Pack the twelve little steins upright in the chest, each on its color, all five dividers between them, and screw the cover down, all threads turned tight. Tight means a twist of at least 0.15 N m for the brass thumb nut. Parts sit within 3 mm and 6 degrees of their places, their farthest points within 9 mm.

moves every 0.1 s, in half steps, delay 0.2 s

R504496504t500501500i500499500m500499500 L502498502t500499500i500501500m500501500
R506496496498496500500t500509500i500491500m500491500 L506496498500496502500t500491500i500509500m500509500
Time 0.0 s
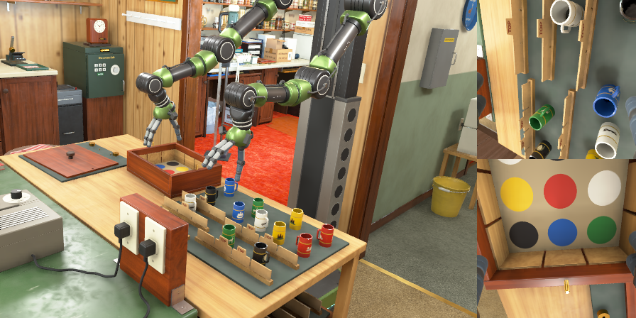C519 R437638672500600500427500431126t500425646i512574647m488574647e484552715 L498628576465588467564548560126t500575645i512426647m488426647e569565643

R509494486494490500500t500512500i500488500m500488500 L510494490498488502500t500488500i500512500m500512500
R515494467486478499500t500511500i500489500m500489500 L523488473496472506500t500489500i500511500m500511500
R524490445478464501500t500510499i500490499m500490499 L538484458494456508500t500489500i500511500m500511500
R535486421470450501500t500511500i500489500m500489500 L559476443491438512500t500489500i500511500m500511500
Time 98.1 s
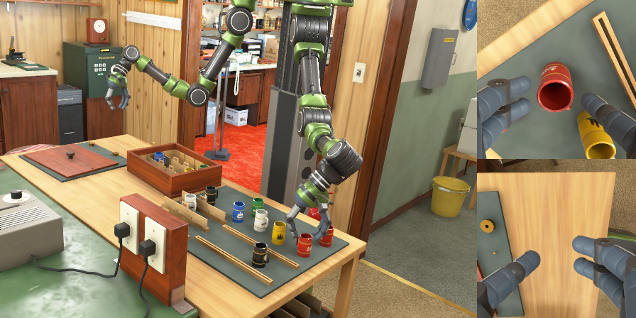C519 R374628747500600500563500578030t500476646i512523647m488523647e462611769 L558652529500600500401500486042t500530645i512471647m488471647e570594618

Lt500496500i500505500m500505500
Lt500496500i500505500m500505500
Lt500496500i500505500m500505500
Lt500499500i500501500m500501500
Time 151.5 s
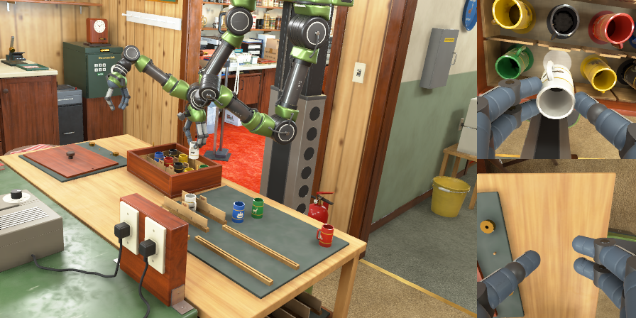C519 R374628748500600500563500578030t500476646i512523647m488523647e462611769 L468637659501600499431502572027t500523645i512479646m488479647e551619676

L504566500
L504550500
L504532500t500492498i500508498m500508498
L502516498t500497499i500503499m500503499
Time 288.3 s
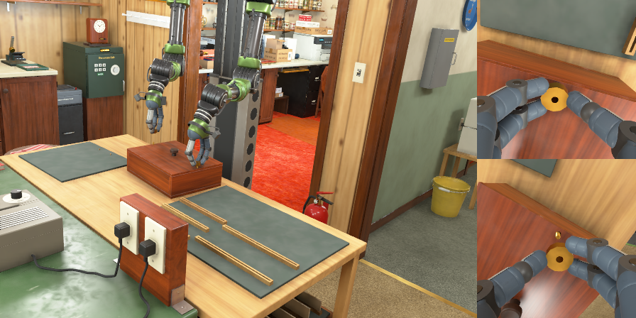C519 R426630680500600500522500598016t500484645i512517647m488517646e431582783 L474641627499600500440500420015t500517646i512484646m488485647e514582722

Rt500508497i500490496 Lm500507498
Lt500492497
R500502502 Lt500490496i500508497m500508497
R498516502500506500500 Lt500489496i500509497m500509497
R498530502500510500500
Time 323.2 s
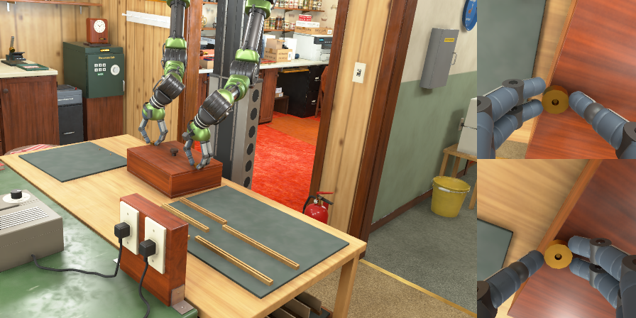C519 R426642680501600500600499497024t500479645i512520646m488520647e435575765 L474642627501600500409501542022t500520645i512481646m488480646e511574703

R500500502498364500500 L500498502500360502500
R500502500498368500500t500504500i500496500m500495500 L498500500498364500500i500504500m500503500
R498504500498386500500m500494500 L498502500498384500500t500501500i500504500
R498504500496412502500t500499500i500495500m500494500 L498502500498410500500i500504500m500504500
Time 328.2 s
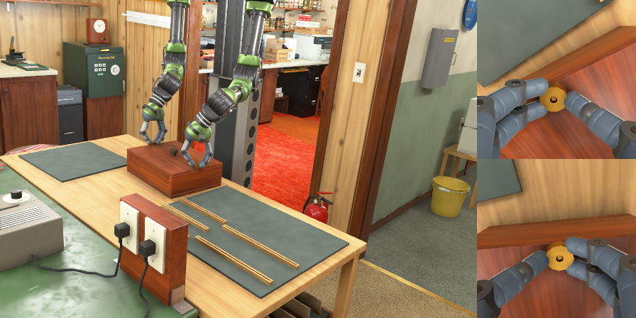C519 R426642680500600500575500566014t500485644i512517646m488516646e433580778 L473642627500600500400500497014t500515644i512484645m488485646e513578711

Rt500519491i500483493m500483492 L500498502500550500500
R500498502m500483493 L498498502500538500500
hold
L498496502500510500500
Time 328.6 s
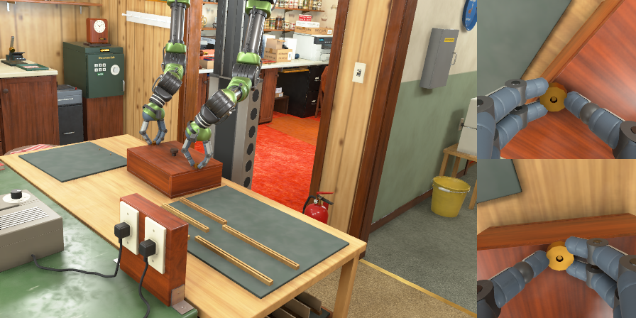C519 R426642680500600500575500566014t500485644i512516646m488515646e433580778 L473642627500600500404500529013t500515644i512484645m488485646e512575705

hold
hold
hold
R500498502500508500500 L498498500500510500500
R500498504500516500500 L500498502500522500500i500518493
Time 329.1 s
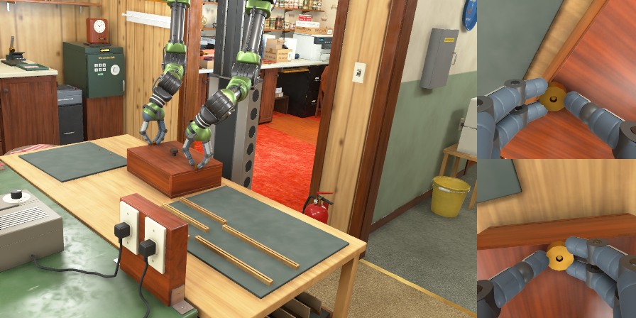C519 R426642680500600500575500566014t500485644i512516646m488515646e433580778 L473642627500600500406500533014t500515644i512484646m488485646e511575704

R498498504500528500500 L500498502500530500500
R498498502500536500500 L500498502498530500500
R498498502500536502500 L498498502498520500500
R500498502500528502500
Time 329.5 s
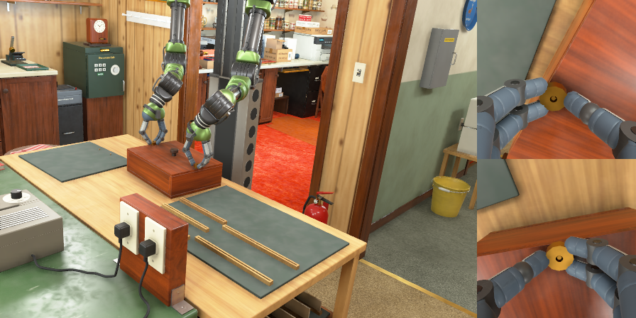C519 R426642680501600500584500555014t500485644i512516646m488515646e433580776 L474642627500600500412500547013t500515644i512483646m488486646e511574702

R500498502500518500500 L498498500500504500500
hold
hold
hold
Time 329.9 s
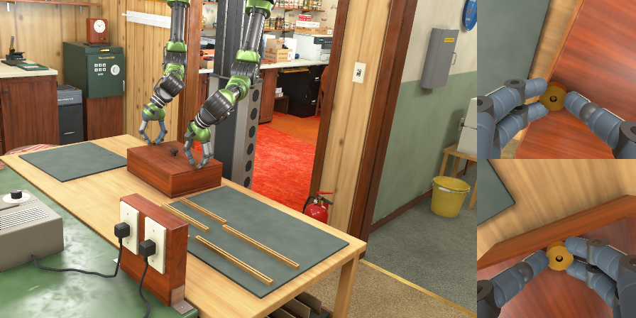C519 R426642680500600500590500543014t500485644i512516646m488515646e434579773 L474642627500600500414499550014t500515644i512483646m488486646e511573701

R500498502500510500500 L498498502500512500500
R500498502500522500500 L500498502500522500500
R500498502500530500500 L500498502500530500500
R498498502500530502500 L498498502498530500500
R498498502498520502500 L498498502498522500500
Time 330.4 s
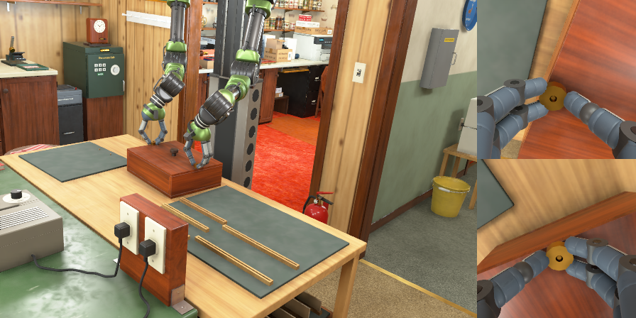C519 R426642680500600500593499536014t500485644i512516646m488515646e434578772 L474642627499600501418499557014t500515644i512483646m488486646e510572699

hold
hold
R500498502500502500500
hold
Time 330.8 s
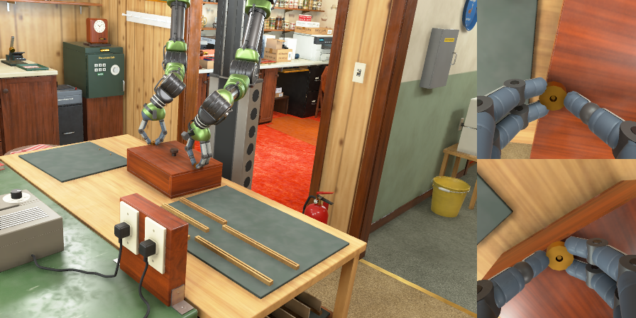C519 R426642680500600499597500525014t500485644i512516646m488515646e434578771 L474642628499600500424499566014t500515644i512483646m488486646e509571698

hold
R500498502500512500500 L498498502500512498500
R500498502500522500500 L498498502500524498500
R498498502500530500500 L500498502500530500500
R498498502500530500500 L500498502500530500500t500482492i500520492m500513495
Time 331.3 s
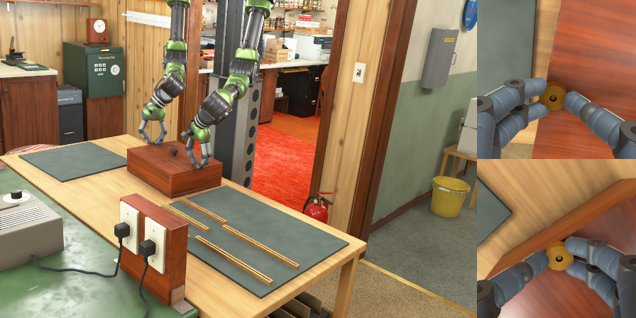C519 R426642680500600500598500520014t500485644i512516646m488515646e434577769 L474642628500600500428500570014t500515644i512482646m488486646e509571697

R500498502500522500500 L498498500500522500500
hold
Lt500481492i500522491
hold
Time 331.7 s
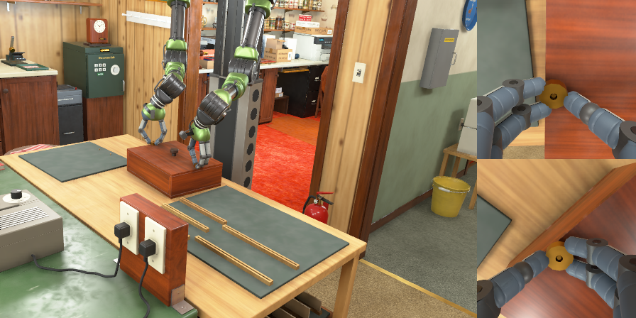C519 R426642680500600500600500506014t500485644i512516646m488515646e435576767 L474642628500600501438499579013t500515644i512482646m488489645e508569695

hold
Lt500490496i500512496m500505498
Lt500501500i500501500m500501500
Lt500502500i500499500m500499500
Lt500503500i500498500m500498500
Lt500503500i500497500m500497500
hold
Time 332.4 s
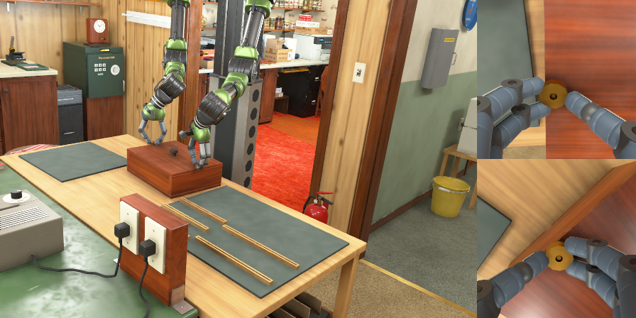C519 R426642680500600500600500506014t500485644i512516646m488515646e435576767 L474642628500600501439499579017t500517644i512480647m488487646e508569695

Lt500501500m500497500
Lm500497500
Li500501500m500497500
L496496498m500497500
Lm500497500
Li500501500
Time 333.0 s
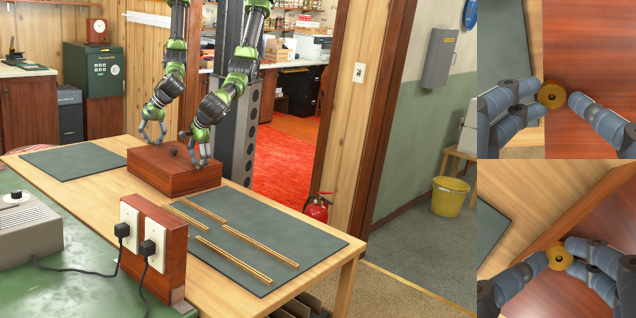C519 R426642680500600500600500506014t500485644i512516646m488515646e435576767 L474642628500600501439499579021t500520644i512478647m488484645e508569695

hold
Lm500498501
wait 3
Lm500501500
Rt500518492i500484494m500482492 Lm500502500
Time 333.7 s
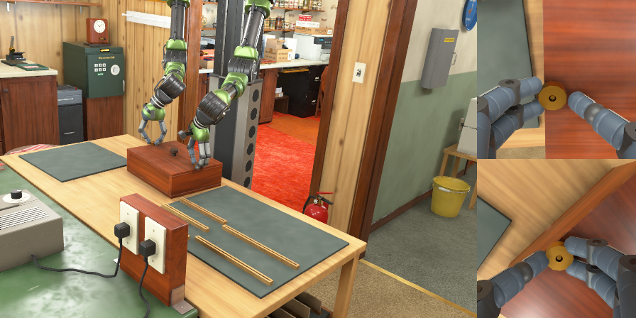C519 R426642680500600500600500506014t500485644i512516646m488515646e435576767 L474642628499600501439499579023t500520644i512478647m488481646e508569695

hold
Lm500503499
Lm500504499
R498498502
Lt500502500i500499500m500500499
Lt500504501i500498500m500497500
Lt500504501m500496500
Lt500503501m500495500
Lm500497501
